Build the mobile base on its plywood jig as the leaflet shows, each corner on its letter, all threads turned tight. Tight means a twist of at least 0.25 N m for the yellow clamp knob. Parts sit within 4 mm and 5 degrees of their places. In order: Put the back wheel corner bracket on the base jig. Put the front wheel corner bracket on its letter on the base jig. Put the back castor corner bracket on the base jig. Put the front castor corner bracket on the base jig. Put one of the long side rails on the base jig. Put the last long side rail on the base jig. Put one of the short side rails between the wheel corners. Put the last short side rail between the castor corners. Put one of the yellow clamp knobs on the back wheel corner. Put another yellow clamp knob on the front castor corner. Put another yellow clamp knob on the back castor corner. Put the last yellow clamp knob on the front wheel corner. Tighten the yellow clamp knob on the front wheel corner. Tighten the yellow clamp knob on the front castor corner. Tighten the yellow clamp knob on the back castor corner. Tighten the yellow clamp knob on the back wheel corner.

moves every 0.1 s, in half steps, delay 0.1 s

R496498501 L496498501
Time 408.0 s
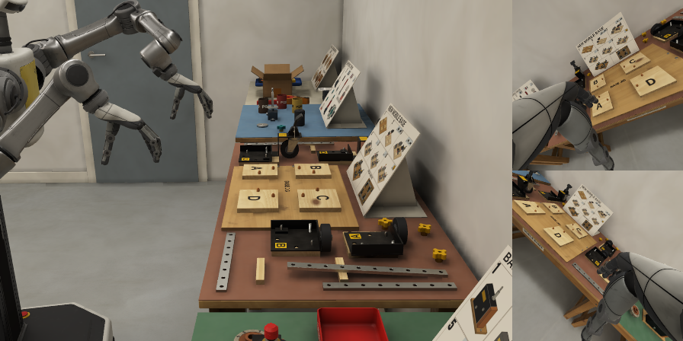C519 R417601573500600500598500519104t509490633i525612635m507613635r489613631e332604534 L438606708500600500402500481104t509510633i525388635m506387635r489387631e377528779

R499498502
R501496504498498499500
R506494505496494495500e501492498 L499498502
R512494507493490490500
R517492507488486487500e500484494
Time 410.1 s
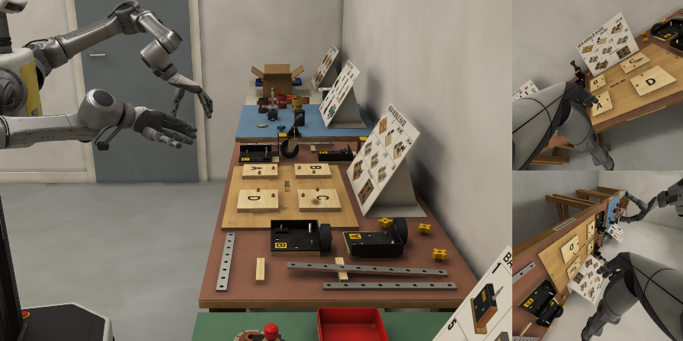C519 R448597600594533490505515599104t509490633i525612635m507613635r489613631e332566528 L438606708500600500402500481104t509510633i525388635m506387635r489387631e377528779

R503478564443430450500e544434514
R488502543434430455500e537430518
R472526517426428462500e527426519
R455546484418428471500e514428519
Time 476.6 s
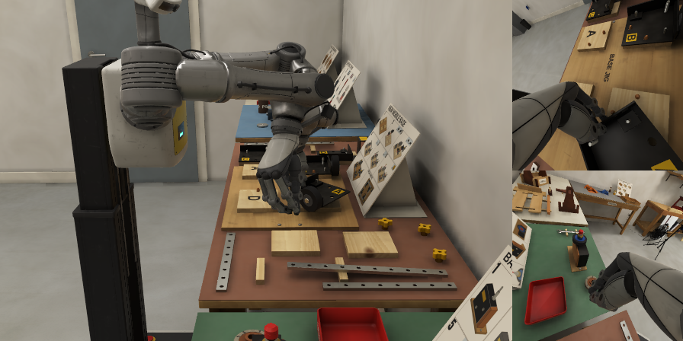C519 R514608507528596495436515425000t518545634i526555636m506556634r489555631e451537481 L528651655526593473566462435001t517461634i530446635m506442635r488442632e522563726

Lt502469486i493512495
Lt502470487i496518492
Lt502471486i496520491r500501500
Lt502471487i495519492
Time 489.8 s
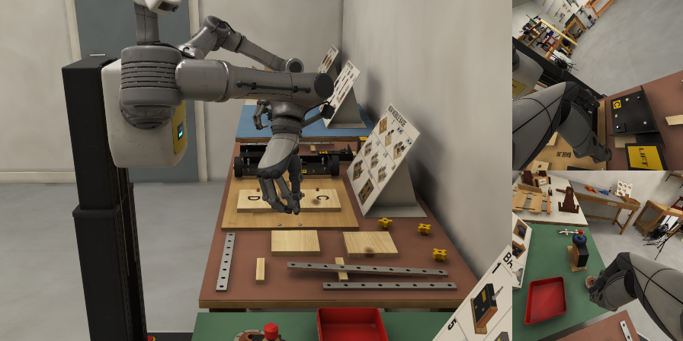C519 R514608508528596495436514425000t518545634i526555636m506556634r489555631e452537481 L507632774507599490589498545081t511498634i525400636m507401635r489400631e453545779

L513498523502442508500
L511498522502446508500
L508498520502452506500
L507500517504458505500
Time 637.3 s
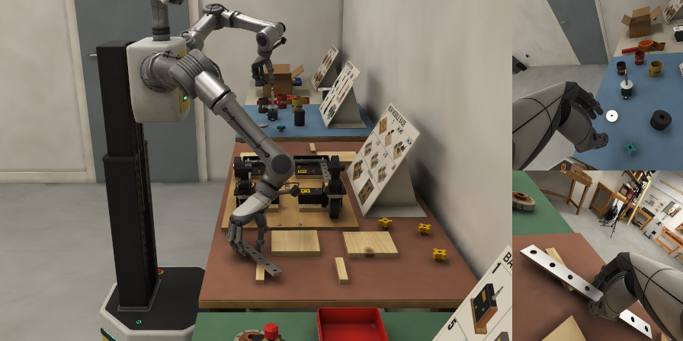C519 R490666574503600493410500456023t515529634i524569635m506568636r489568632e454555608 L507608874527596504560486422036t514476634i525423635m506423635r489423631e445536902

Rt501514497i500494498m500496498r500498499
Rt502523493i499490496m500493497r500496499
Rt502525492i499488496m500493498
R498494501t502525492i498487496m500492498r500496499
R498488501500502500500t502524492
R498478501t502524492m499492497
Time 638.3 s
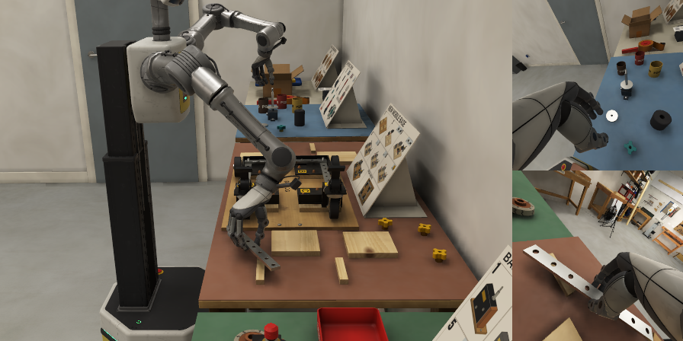C519 R490660574503600493410500457020t516532634i525568635m506568636r488567632e452553608 L507608874527596504560486422036t514476634i525423635m506423635r489423631e445536902

Rt502524492
Rt502524492
Rt502524492r501495498
Rt502524492
Rt502524492
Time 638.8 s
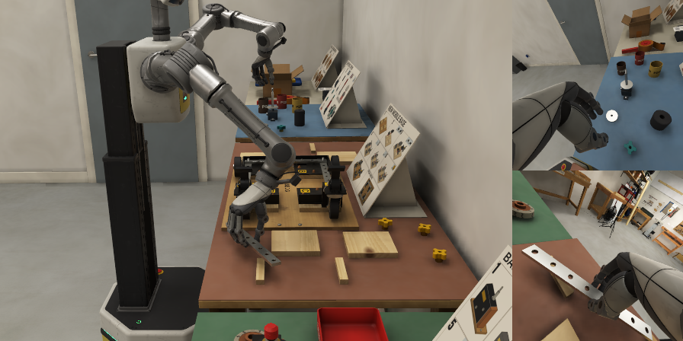C519 R490659574503600493410500457020t515532634i525567635m506567635r488567632e451551608 L507608874527596504560486422036t514476634i525423635m506423635r489423631e445536902

Rt502524492r500496499
Rt502524492
Rt502524492
R498488501t502524492
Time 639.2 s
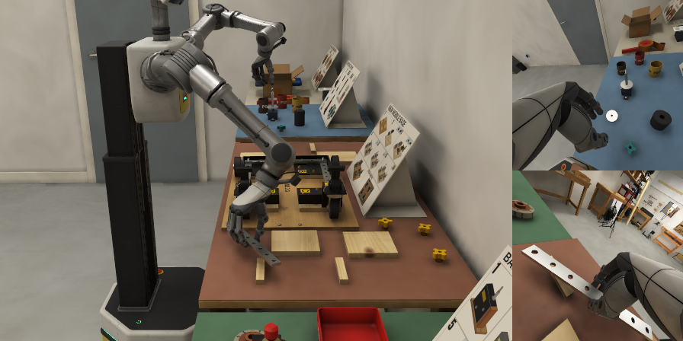C519 R490659574503600493410500457020t515532634i525567635m506567635r489567632e451551608 L507608874527596504560486422036t514476634i525423635m506423635r489423631e445536902

R499476502t502524492
R499454502t502524492
R499428502t502524492
R497404503t502524492
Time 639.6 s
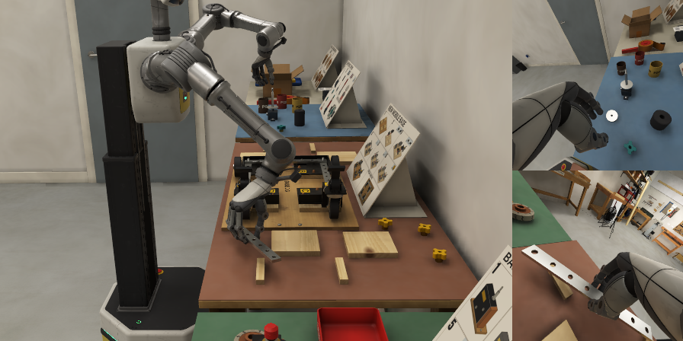C519 R490653574503600493410500457020t515532634i525567635m506567635r489567632e447548607 L507608874527596504560486422036t514476634i525423635m506423635r489423631e445536902

R497390503t502524492
R497384505t502524492
R500384506500502500500t502524492
R504386513500508500500t502524492e473472502
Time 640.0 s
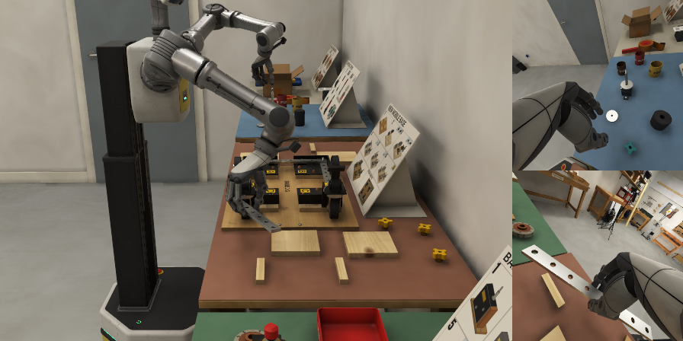C519 R490634574503600493410500456020t515532634i525567635m506567635r489567632e439542606 L506608874527596504560486422036t514476634i525423635m506423635r489423631e445536902

R507388523500516500500t502524492e491474505
R514396540502528499500t502524492
R520410559502542499500t502524492
R525432574504552499500t502524492
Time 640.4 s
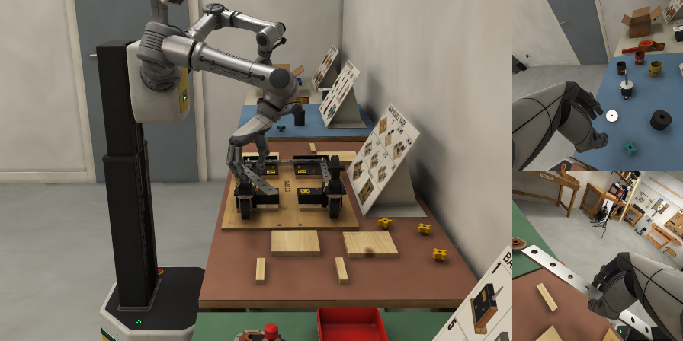C519 R491612578503600494406501467020t515532634i525567635m506567635r489567632e434537607 L507608874527596504560486422036t514476634i525423635m506423635r489423631e445536902

R529456581504558499500t502524492
R529476583504560499500t502524492
R529490583504560499500t502524492
R529496583506560498500t502524492
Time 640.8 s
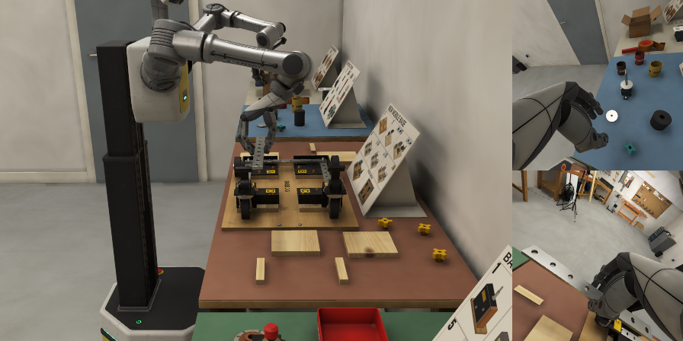C519 R497602593502600494400502505020t515531634i525567635m506567635r489567632e441535609 L507608874527596504560486422036t514476634i525423635m506423635r489423631e445536902

R528500584506562498500t502524492e532502509
R528498584506562498500t502524492
R528496584504560501500t502524492
R530498585504560501500t502524492
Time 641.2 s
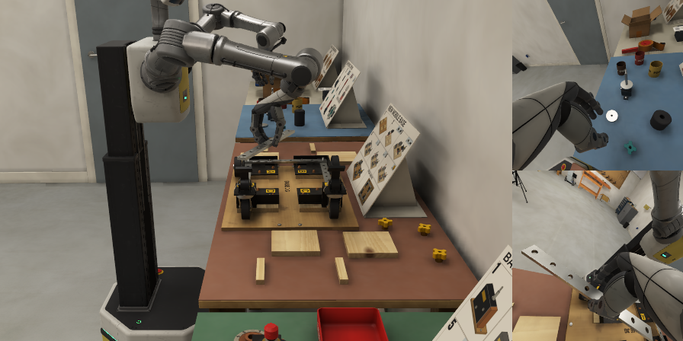C519 R504602610501600496411503546020t515531634i525567635m506567635r489567632e446536610 L507608874527596504560486422036t514476634i525423635m506423635r489423631e445536902

R530498585504562499500t502524492
R529500583504562499500t502524492r500495498
R528500584504562499500t502524492
R528508584504562501500t502524492
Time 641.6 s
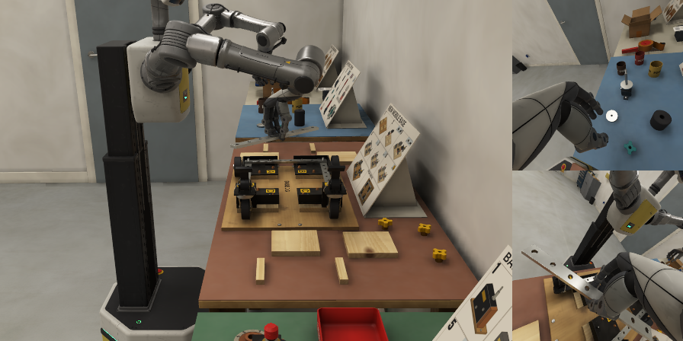C519 R511602629499600498443501582020t515531634i525567635m506567635r489567631e446537610 L507608874527596504560486422036t514476634i525423635m506423635r489423631e445536902

R528522584506562500500t502524492r500496499
R526544580504558501500t502524492e499504498
R523568570504552499500t502524492e508508500
R519588555502540499500t502524492
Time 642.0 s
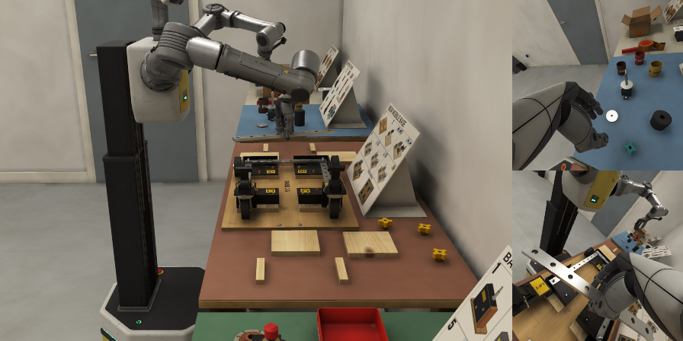C519 R517609645498600500480500598020t515531634i525567635m506567635r489567632e446538609 L507608874527596504560486422036t514476634i525423635m506423635r489423631e445536902

R511602536502528499500t502524492
R506608521502516499500t502524492
R501610510501508498500t502524492
R499608504501504498500t502524492
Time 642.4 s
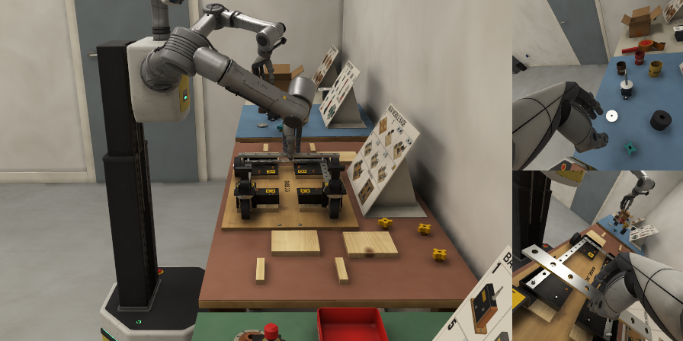C519 R520630652497600501497499600020t515531634i525567635m506567635r489567632e451544609 L507608874527596504560486422036t514476634i525423635m506423635r489423631e445536902

R498602501t502524492
R496584501t502524492m501492497
R496558501t502524492e525526507
R496530501t502524492
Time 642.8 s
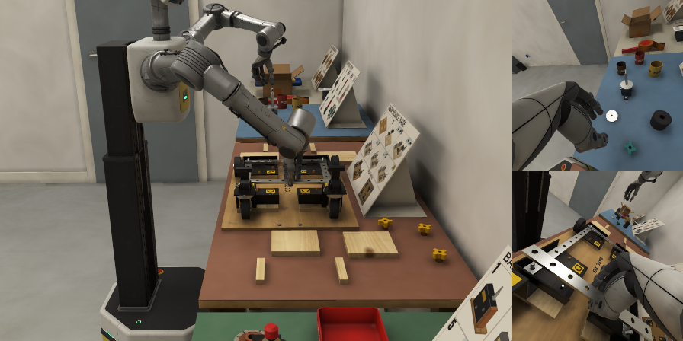C519 R520648652498600502498498600020t515531634i525567635m506567635r489567632e456551610 L507608874527596504560486422036t514476634i525423635m506423635r489423631e445536902

Rt502524492r500495498
R496498501t502524492
Rt502524492
Rt502525492
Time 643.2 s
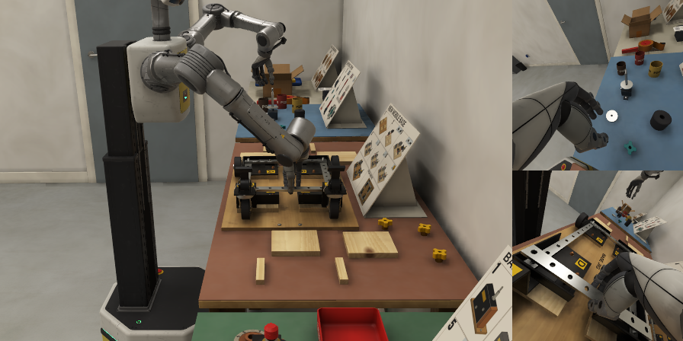C519 R520652652498600502499498600020t515531634i525567635m507567635r489567632e457553610 L507608874527596504560486422036t514476634i525423635m506423635r489423631e444536902

Rt502525492r500496499
Rt502525492i498487496
Rt502525492
Rt502525492
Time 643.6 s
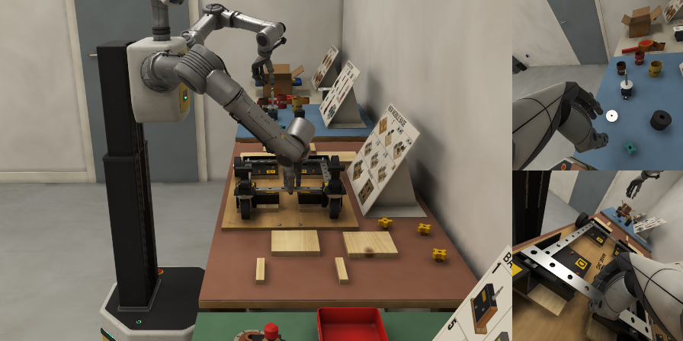C519 R520652652498600501499498600020t515531634i525567635m507567635r489567632e457553610 L507608874527596504560486422036t514476634i525423635m506423635r489423631e445536902

Rt502525491r500495498
Rt502525491
R498496501t502525491
R496500501498502499500t502525491
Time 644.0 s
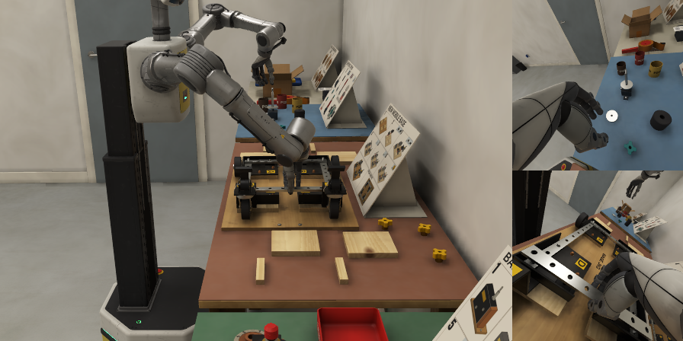C519 R520652652498600501499498600020t515531634i525567635m507567635r489567631e457553610 L507608874527596504560486422036t514476634i525423635m506423635r489423631e445536902

R496506501496502499500t502525491i498487495r500496499
R496510501t502524491
R496514501t502524491
R498516501t502524491
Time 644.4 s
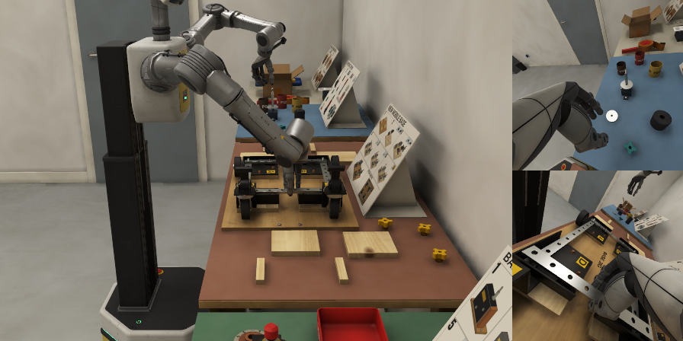C519 R520654652498600500499500600020t515531634i524567635m507567635r489567632e458553610 L507608874527596504560486422036t514476634i525423635m506423635r489423631e445536902

R498516501t502524492
R498514501t502524492
R498510501t502524492
R498502501t502525492
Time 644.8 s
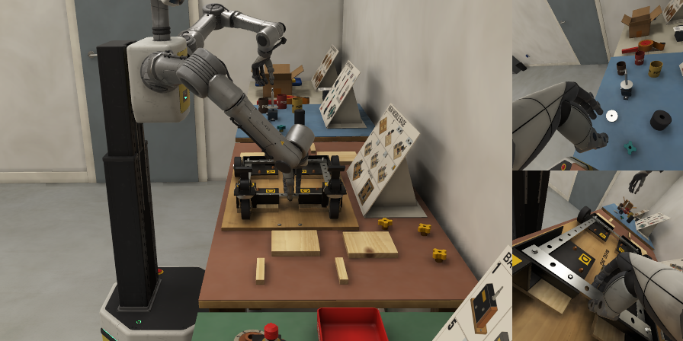C519 R519658652498600500499500600020t515531634i524567635m507567635r489567632e459555610 L507608874527596504560486422036t514476634i525423635m506423635r489423631e445536902

Rt502525492i499488496
Rt502525492
Rt502525492
Rt502525492
Rt502525492
Rt502525492
Rt502525492
R498502501t501513496i499494498m499496498r500498499
Rt500500499i500499500m500499500r500499500
Rt500499500i500501500m500501500r500501500
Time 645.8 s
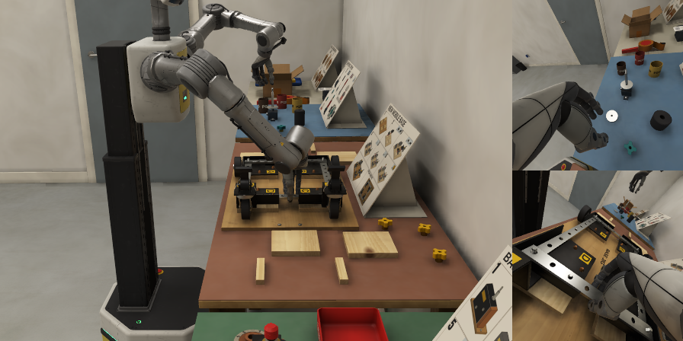C519 R520659652499600500499500600020t515531634i525567635m507567635r489567631e459556610 L506608874527596504560486422036t514476634i525423635m506423635r489423631e445536902

hold
Rt500501500i500501500m500502500r500502500
Rt500500499i500502500r500502500
Rt499496500i500505500m500505500r500505500
Rt499493500i500508500m500508500r500509500
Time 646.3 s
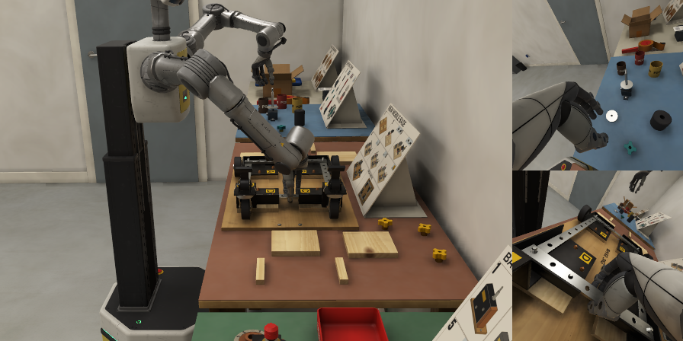C519 R520659652498600500499500600024t515529634i525569635m507569635r489568632e459556611 L507608874527596504560486422036t514476634i525423635m506423635r489423631e445536902

Rt499495500i500506500
Rt500499500m499504500
hold
hold
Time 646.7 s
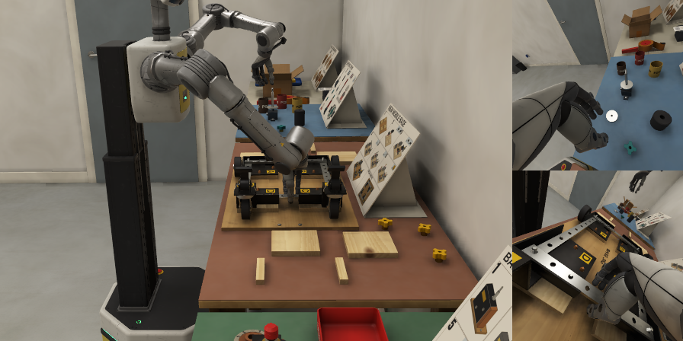C519 R520659652498600500499500600037t514524634i525576635m507577635r489577632e459556611 L507608874527596504560486422036t514476634i525423635m506423635r489423631e445536902

R498490501
R498478501
R498468501
R498464501
